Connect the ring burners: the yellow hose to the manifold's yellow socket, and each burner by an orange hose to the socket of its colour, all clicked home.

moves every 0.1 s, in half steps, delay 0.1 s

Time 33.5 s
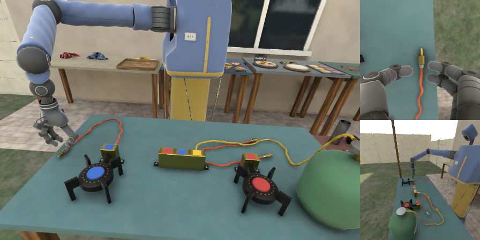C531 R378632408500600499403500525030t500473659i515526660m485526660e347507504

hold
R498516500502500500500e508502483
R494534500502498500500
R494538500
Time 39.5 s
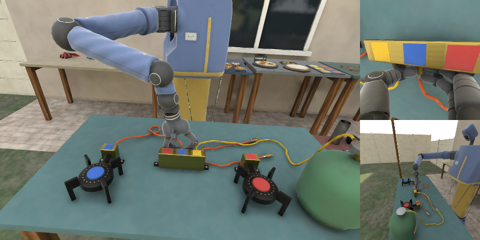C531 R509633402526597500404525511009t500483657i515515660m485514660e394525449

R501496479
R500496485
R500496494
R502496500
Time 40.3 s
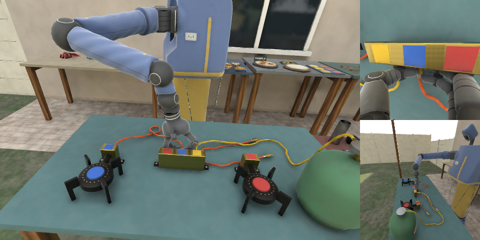C531 R509633402526597499404525512009t500483657i515515660m485514660e394525449

R502496501t500519488i500482490m500483491
R502496500t500509494i500492495m500493495
Rt500497500i500504499m500505499
Rt500493501i500508500m500509500
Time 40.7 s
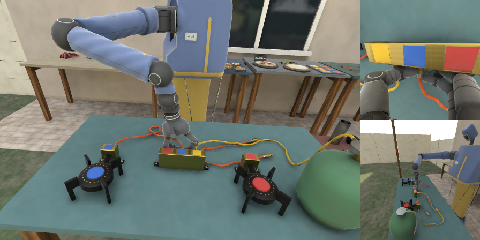C531 R509633402526597499404526512010t500483657i515516660m485514660e394525450

Rt500492502i500508500m500509501
Rt500494501i500507500m500507501
Rt500498500m500502500
R500494500t500498500i500506500m500502500
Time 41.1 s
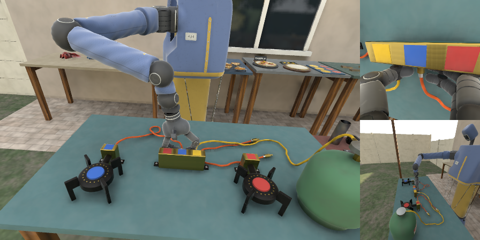C531 R510633402526597500404526512026t500475659i515523660m485524660e394525449

R504472499t500498500i500506501
R513450501498500500500
R547438505488510503500
R583440510476522504500i500499500e540470471
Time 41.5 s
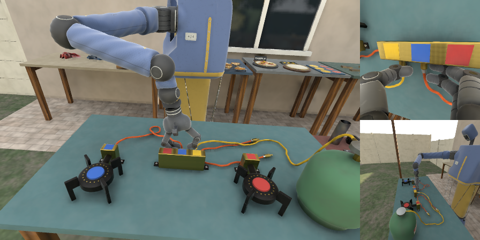C531 R511626402526597498404526513031t500473658i515529660m485525660e394523449

R605460515461532500500i500497500e556446459
R611478515449536492500e577426454
R608490518448536480500i500498500e585432454
R603494517451536471500e595452458
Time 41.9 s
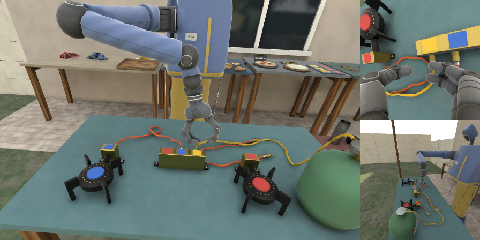C531 R534619403524590463410535526031t500473658i515527660m485525660e408511440

R605500517466536463500i500499500e587506462
R617500514485534456500e579546468
R624498510511534462500e591530469
R622498509540532478500e610502468
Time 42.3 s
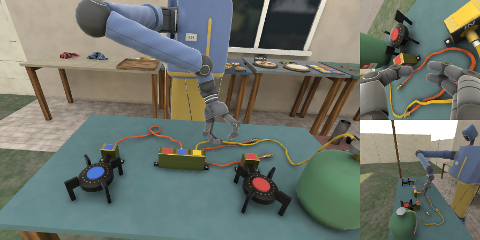C531 R561619406533574442436563544030t500473659i515526660m485525660e435510429

R617492506556530492500e617486473
R607500506562530507500e632492477
R598494502560528516500e640490483
R589500502553526522500
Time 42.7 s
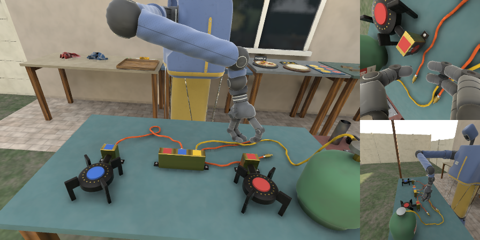C531 R583619407524592468449540576030t500473659i515526660m485525660e456507425

R583506504543522524500
R580518507535520524500e659500510
R578534507523520519500e658476520
R561546505512518514500e630480523
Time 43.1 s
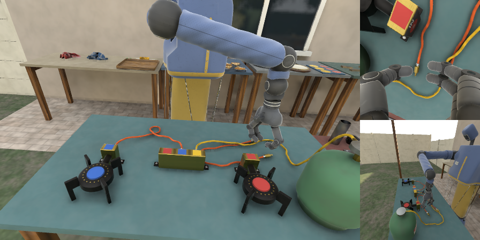C531 R600623408505600496459506591030t500473659i515526660m485525660e490507425

R532544502504510507500e569504513
R507534502
R496514501
R496502501
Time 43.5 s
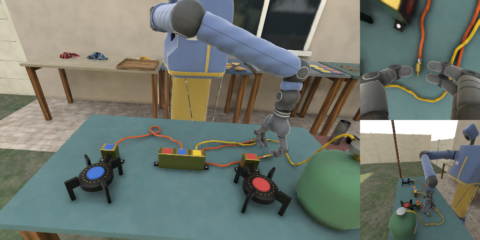C531 R606632409500600500465500594030t500473659i515526660m485525660e507506428

hold
hold
hold
hold
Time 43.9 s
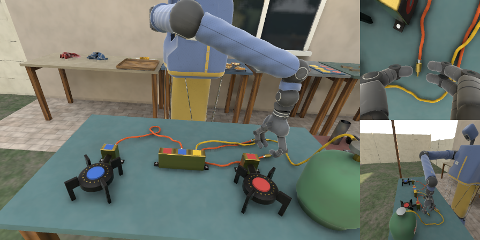C531 R606632409500600500465500594030t500473659i515526660m485525660e507506428

R498498500
hold
hold
hold
R500518500500498500500
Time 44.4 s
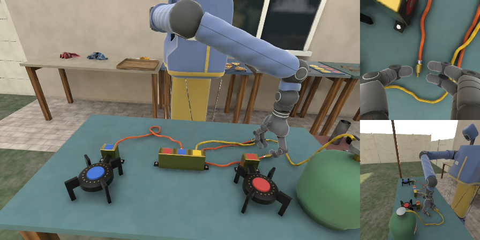C531 R606632409500600500465500594030t500473659i515526660m485525660e507506428

R501538498
R501542498500498500500
R502534500t500504500i500496500m500496500
R500522502t500505500i500495500m500495500
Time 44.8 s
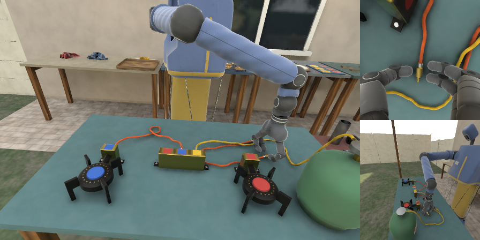C531 R606639408500600500464500593030t500473659i515526660m485525660e508510428

R501512504i500495500m500495500
R501504504t500503500i500495500m500495500
Rt500503500i500495500m500495500
Rt500503500i500495500m500495500
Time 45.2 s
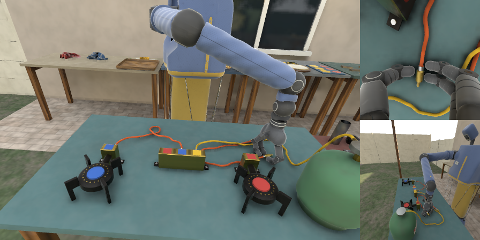C531 R606642408500600500464500593020t500478659i515520660m485520660e509513428

Rt500503500i500495500m500495500
Rt500499500i500495500m500499500
Rt500500499i500499500
Rt500508495i500494496m500493496
